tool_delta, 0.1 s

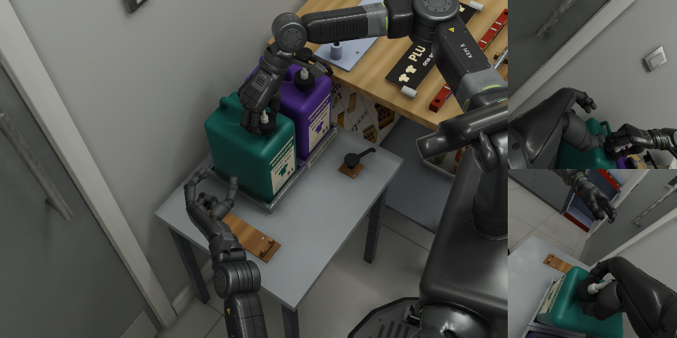R -72 1131 877, -2 100 0, -72 -1 -70, 42, tips 14 16 124, 24 73 126, 6 73 125, -10 41 58, -21 41 53. L -165 1067 685, 30 0 96, 96 0 -30, 50, tips 15 -14 124, 24 -79 126, 6 -80 126, -10 -40 66, -21 -39 60. Base. Camera 1397, -7 83 55, 100 8 0

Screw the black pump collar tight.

R500501500500500547486t502523496i498488498m500489497r499501499l500500500 L500500500500500500501t500500500i500500500m500500500r500500500l500500500 B500500500
